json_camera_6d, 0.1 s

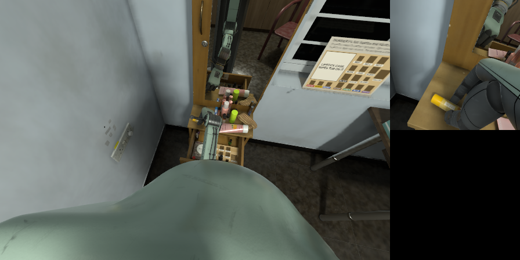R 29 -59 1016, -33 40 86, 28 -83 49, 4, tips 19 40 149, 21 73 150, 8 54 76, -14 52 68. Base. Camera 1005, 0 -51 -86
{"arm": {"position": [0.029, -0.059, 1.016], "rotation": [-0.903, -0.400, -0.159, 0.280, -0.826, 0.490], "gripper": 0.004, "thumb": [0.019, 0.040, 0.149], "index": [0.021, 0.073, 0.150], "middle": [0.008, 0.054, 0.076], "ring": [-0.014, 0.052, 0.068]}, "base": [0.000, 0.000, 0.000]}

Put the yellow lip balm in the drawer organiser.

{"arm": {"position": [0.030, -0.058, 1.018], "rotation": [-0.903, -0.398, -0.158, 0.279, -0.826, 0.490], "gripper": 0.000, "thumb": [0.022, 0.045, 0.148], "index": [0.021, 0.069, 0.149], "middle": [0.008, 0.053, 0.077], "ring": [-0.014, 0.052, 0.068]}, "base": [0.000, 0.000, 0.000]}
